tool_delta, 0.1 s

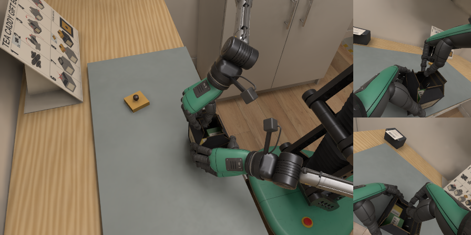R 50 619 482, 9 100 2, -96 9 -26, 0, tips 15 35 124, 17 52 125, 6 43 64, -9 41 57, -22 40 53. L 85 668 457, -20 57 80, 97 0 24, 94, tips 16 10 124, 21 -100 125, 5 -98 125, -12 -98 122, -28 -93 108. Base. Camera 742, -1 77 63, 100 2 0

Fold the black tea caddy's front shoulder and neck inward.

R500501500500500500503t500495500i499506501m500500502r500500502l501500501 L496500502499500499485t498483504i499510502m499509500r500502500l500500500
